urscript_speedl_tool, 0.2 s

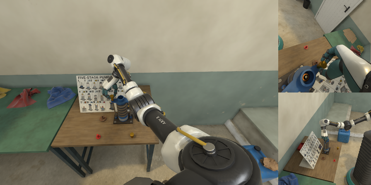R -178 511 557, -1 100 1, -87 0 -50, 20, tips 15 29 124, 24 64 125, 6 64 124, -10 40 62, -21 39 56. Base. Head -42 41. Camera 756, 0 65 76, 100 0 0

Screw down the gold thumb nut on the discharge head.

speedl(in_tool([0.006, 0.003, -0.001, 0.01, 0.00, 1.27]), a=5)
rq_move(243)
set_thumb([0.000, 0.000, 0.000])
set_index([0.000, 0.000, 0.000])
set_middle([0.000, 0.000, 0.000])
set_ring([0.000, -0.001, -0.013])
set_little([0.000, 0.000, 0.000])
set_base([0.000, 0.000, 0.00])
set_head([0.00, 0.00])
